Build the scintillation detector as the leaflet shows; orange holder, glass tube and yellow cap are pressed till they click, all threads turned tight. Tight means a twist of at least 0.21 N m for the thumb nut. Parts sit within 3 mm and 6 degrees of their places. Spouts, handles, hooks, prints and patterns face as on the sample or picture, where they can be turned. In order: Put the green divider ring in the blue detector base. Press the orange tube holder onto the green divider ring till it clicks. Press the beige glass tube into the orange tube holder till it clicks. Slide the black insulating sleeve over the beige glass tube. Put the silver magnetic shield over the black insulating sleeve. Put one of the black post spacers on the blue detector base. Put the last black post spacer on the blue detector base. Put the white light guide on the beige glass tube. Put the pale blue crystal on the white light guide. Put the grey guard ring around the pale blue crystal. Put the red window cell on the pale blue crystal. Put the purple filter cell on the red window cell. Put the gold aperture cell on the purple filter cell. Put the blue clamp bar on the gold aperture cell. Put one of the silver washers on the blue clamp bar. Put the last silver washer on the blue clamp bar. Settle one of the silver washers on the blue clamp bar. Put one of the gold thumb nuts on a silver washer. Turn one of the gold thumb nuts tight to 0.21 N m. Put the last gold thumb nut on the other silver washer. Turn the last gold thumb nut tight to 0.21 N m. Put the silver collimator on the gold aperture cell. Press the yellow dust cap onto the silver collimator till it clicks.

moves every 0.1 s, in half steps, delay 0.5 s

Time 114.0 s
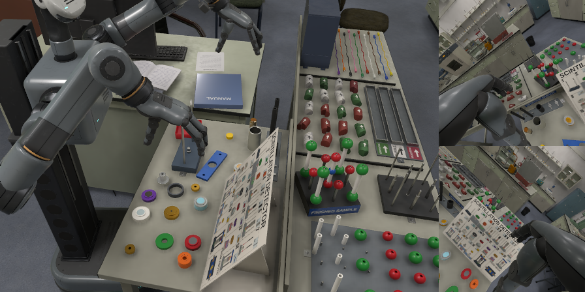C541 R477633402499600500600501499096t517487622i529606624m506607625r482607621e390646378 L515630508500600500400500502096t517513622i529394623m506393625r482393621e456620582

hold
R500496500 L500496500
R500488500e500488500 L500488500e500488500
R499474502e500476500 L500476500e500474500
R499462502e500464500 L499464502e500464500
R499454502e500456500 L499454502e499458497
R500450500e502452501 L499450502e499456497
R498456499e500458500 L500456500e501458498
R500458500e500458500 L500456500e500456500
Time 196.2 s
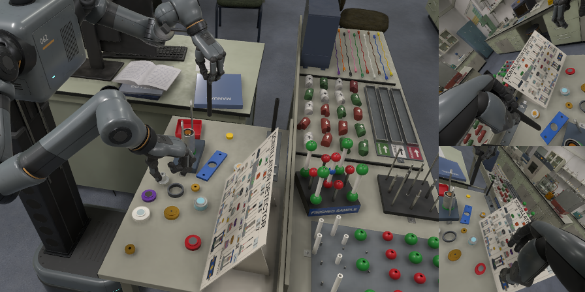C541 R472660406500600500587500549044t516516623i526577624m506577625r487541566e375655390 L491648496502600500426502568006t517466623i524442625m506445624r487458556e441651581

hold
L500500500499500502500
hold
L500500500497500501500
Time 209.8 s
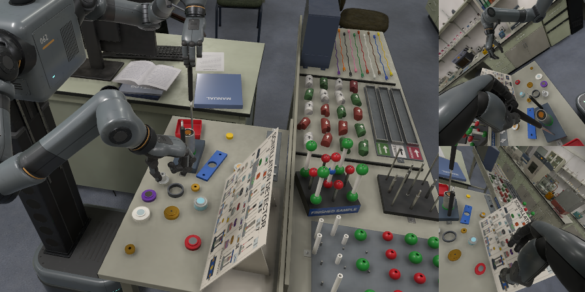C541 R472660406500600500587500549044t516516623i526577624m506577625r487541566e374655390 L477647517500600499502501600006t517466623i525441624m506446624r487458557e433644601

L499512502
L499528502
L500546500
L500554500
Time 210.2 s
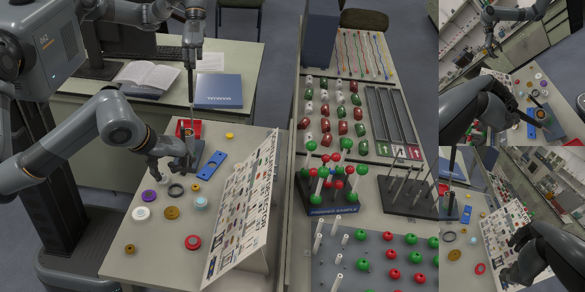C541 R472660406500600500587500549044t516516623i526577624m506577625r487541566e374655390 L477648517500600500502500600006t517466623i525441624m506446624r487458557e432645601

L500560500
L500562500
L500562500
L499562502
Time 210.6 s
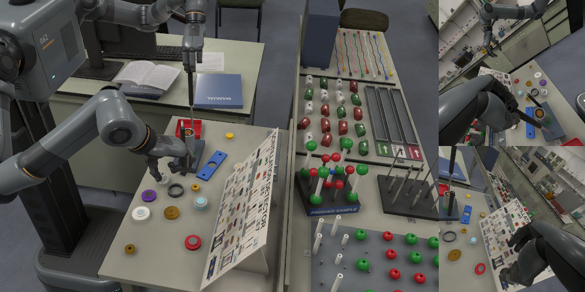C541 R472660406500600500587500549044t516516623i526577624m506577625r487541566e374655390 L477652517500600499502501600006t517466623i525441624m506446624r487458557e431646602

L499562502
L500564500
L500562500
L498562499
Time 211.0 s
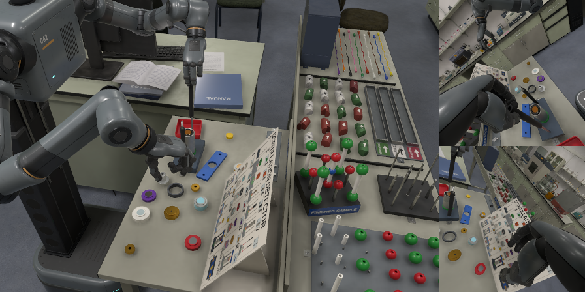C541 R472660406500600500587500549044t516516623i526577624m506577625r487541566e374655390 L477666517499600499502501600006t517466623i525441624m506446624r487458557e427650603

L500560500
L500558500
L500546500
L500532500
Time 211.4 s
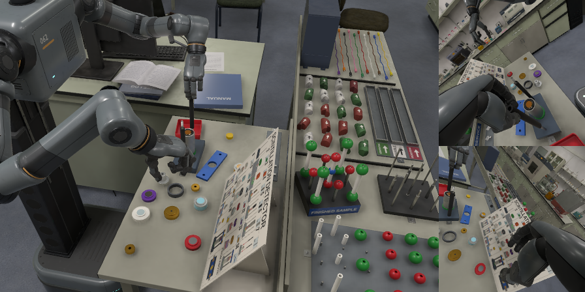C541 R472660406500600500587500549044t516516623i526577624m506577625r487541566e374655390 L477679518499600499502501600006t517466623i525441624m506446624r487458557e422655604

L500516500
hold
L500504500502500501500
hold
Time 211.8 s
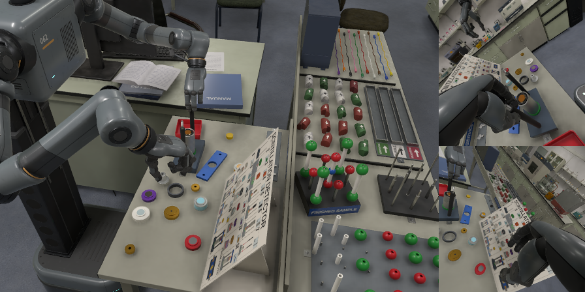C541 R472660406500600500587500549044t516516623i526577624m506577625r487541566e374655390 L477692518499600499502501600006t517466623i525441624m506446624r487458557e419658603

L500500500500500500500
hold
hold
hold
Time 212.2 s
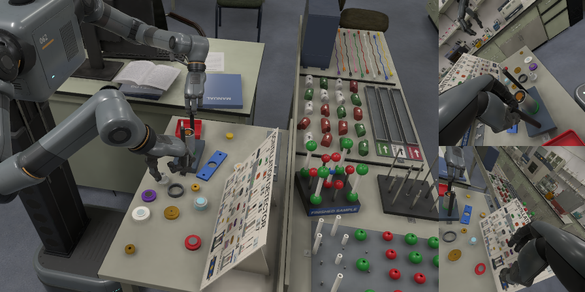C541 R471660406500600500587500549044t516516623i526577624m506577625r487541566e374655390 L477694517500600499502501600006t517466623i525441624m506446624r487458557e418659603

L500500500
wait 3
Lt500490497m500503499r500499499
Lt500495498i500503499m500502499
Lt500501500i500499500m500500499r500501500
Lm500499500r500501501
Lt500501500i500498500m500498500
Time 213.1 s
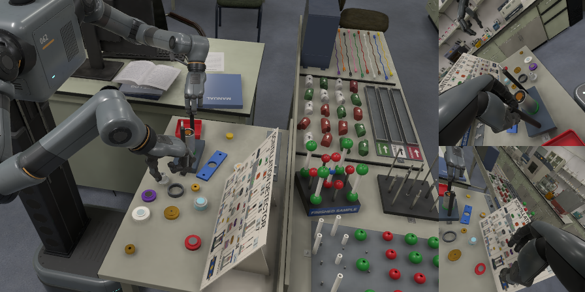C541 R472660406500600500587500549044t516516623i526577624m506577625r487541566e374655390 L477694517500600499502501600006t517466623i525441624m506446624r486457557e418659603

Lt500502500i500498500m500498500
Lt500503500i500496500m500496500
Lt500506500i501493500m500488500r500501504
Lt500504500i500495500m500490500r500501505
Lr500502506
Ri500501500m500501500 Lm500498501r500501505
R494512506500502500500t501494500i501506500m500506500 L500486500r500500504
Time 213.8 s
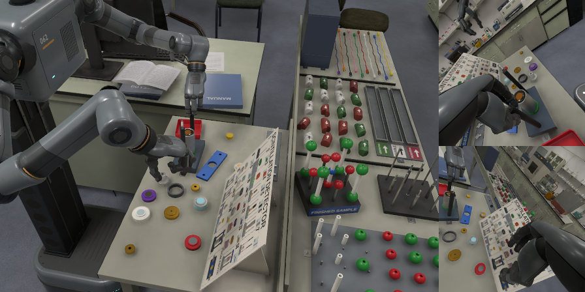C541 R472660406500600500587500549044t516516623i526577624m506577625r487541566e374655390 L477694517500600499502501600011t517469623i525439624m506444624r487458557e418659603

R487532513500506500500t501489500i501512500m500512500 L500468500
R476558523500512500500t500489500i501511500m500511500 L502442501
R468578532500516500500 L501416503500498500500r500500501
R464590537500516500500 L510416518502490501500
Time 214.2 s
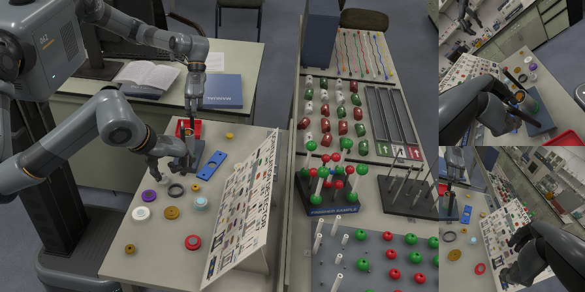C541 R472660406500600500587500549044t516516623i526577624m506577625r487541566e374655390 L477694517500600499502501600024t517473623i525433624m506434624r487460562e418659603

R462594540500518500500 L524434540502478501500
R462596540500518500500 L537454557500468500500
R462596540500518500500 L538466563500466500500
R460594541500518500500 L538474563500466500500
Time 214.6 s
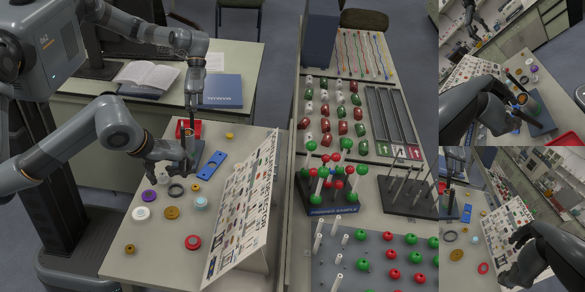C541 R469667408500600500589500545063t517507624i527587625m506587625r487541566e369658391 L477688517500600499502501600024t517474623i525433624m506433625r487460566e419658603

R458594539501518498500e436532554 L539476561500466500500
R456594538500520500500e438530562 L537476560500466500500
R455592540500520500500e440526564 L537476560500466500500
R453588543500520500500 L536476562500466500500
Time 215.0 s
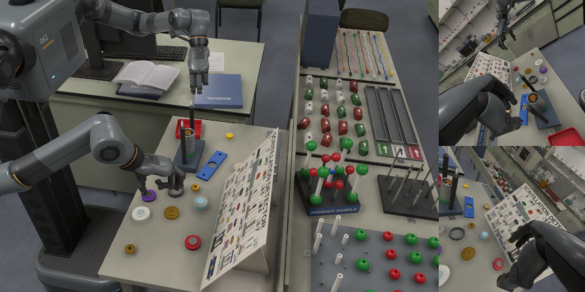C541 R461687416500600500594500533069t516504624i527589624m506589625r487541566e355667398 L482673525500600500487500599024t517474623i525433624m506433625r487460567e420652607

R450584541500522500500 L536478559502466501500
R457572534500518500500 L532480549503472499500
R469558523500512500500 L524484537501480498500
R484538511 L514490523500488500500
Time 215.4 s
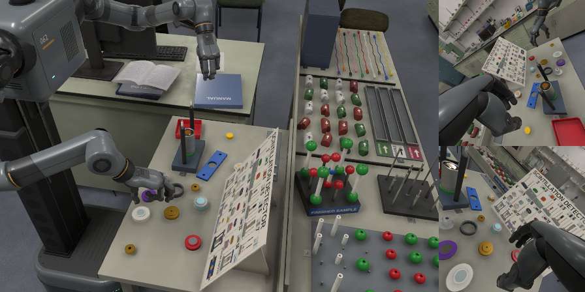C541 R452707425500600501598500519069t516504624i527589624m506589625r487541566e342673409 L490667538499600500463500593024t517474623i525433624m506433625r487460567e417649612

R493516503500502500500 L505498508500494500500
hold
hold
hold
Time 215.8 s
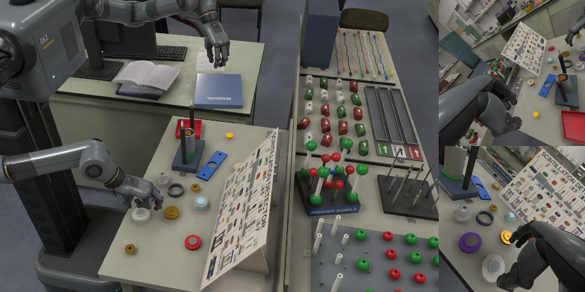C541 R443724434500600501600500504069t516504624i527589624m506589625r487541566e330677424 L498663550499600500442500581024t517474623i525433624m506433625r487460567e415646615

L500500500
R500500500
R500508500
R500514500
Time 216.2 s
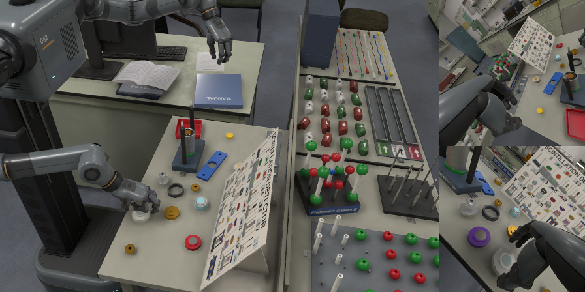C541 R440729435500600501600500501069t516504624i527589624m506589625r487541566e327677427 L500662553499600500437500577024t517474623i525433624m506433625r487460567e415646615

R502520501
R500524500
R500522500
R500518500
hold
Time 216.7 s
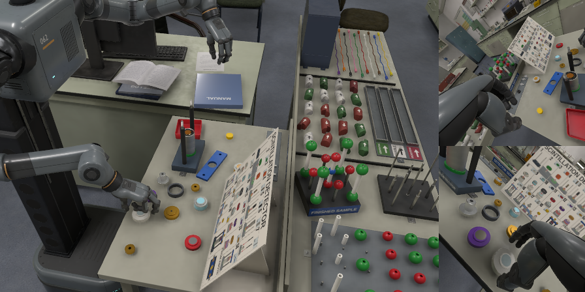C541 R440730435500600501600500501069t516504624i527589624m506589625r487541566e328677427 L500662553499600500437500578024t517474623i525433624m506433625r487460567e415646615

hold
R498504499
hold
Rt500504500i500496500m500497500
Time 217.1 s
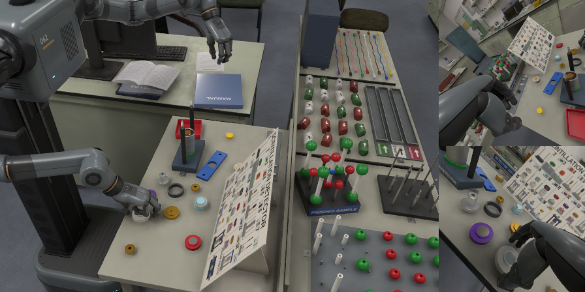C541 R440735435500600501600500501069t516504624i527589624m506589625r487541566e328677428 L500662553499600500437500578024t517474623i525433624m506433625r487460567e415646615

Rt500506500i499494500m500495500
hold
Rt500506500i499494500m500495500
Ri499495500m500495500
Rt500505500i500495500m500495500
Rt500505500i500495500m500495500
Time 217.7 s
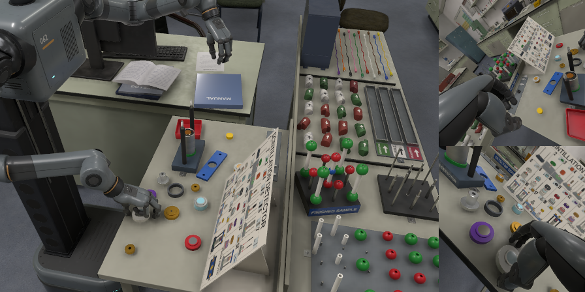C541 R441735435501600501600499501066t516505623i527587624m506588624r487541566e328678428 L500662553500600500437500578024t517474623i525433624m506433625r487460567e415646615

Rt501505500i500495500m500495500
Rt501505500i500495500m500496500
Rt501501500i500500501m500501500
Rt501506500i500498500m500499500
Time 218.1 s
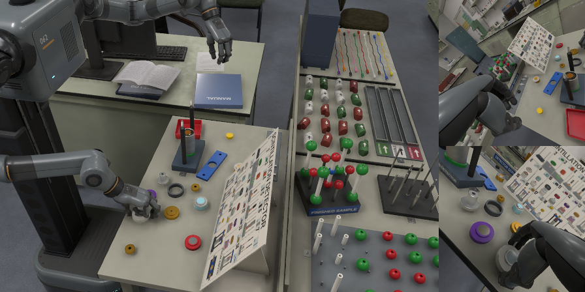C541 R441735435500600501600500501056t516509623i527581624m506582624r487541566e328678428 L500662553500600500437500578024t517474623i525433624m506433625r487460567e415646615

Rt501511499i500496499m500497499r500500497
R500500500t500513499i500495499m500495499
R505480503499498502500m500495499r500500497
R515456510500496500500t500513499i499493499m500494499r500500497
R533438523500490500500t501512499r500500497
R550430537500484500500r500500497
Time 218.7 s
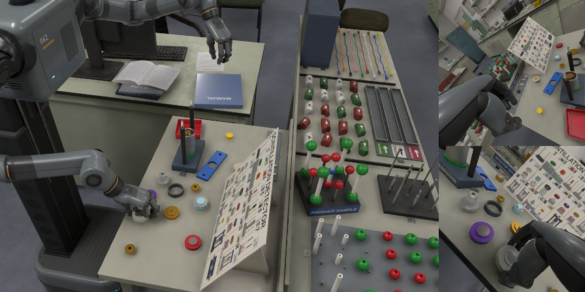C541 R441735435501600501600499501051t517511623i526578625m506579624r487541566e328677428 L500662553500600500437500578024t517474623i525433624m506433625r487460567e415646615

R562426547500480500500
R563428553500480500500m500494499r500501497
R557428556500482500500
R553424558500482500500
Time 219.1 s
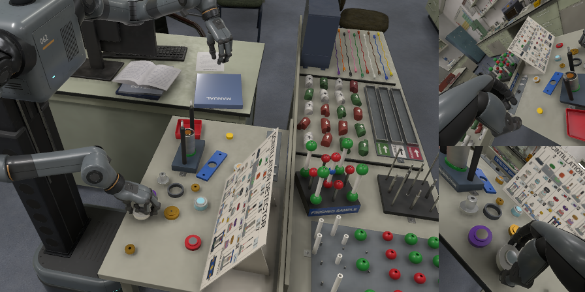C541 R442731436500600501600500503049t516513623i526578624m506578624r487541563e329678427 L500662553499600500437500578024t517474623i525433624m506433625r487460567e415646615

R547420559500482500500r500501498
R542420560500484500500
R537422564503486499500
R533420567503486499500
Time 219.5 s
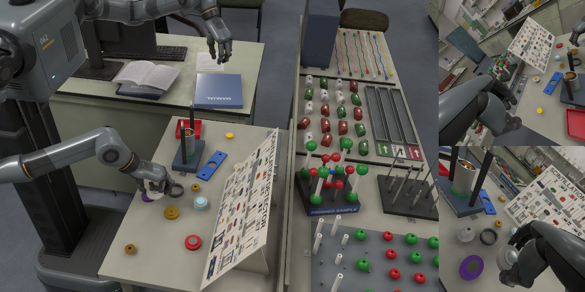C541 R454716445500600501599500516049t516513623i526578624m506578624r487541559e344681422 L500662553500600500437500578024t517474623i525433624m506433625r487460567e415646615

R528422571500486500500
R524426573500486500500
R522436581501486498500
R521448590501486498500
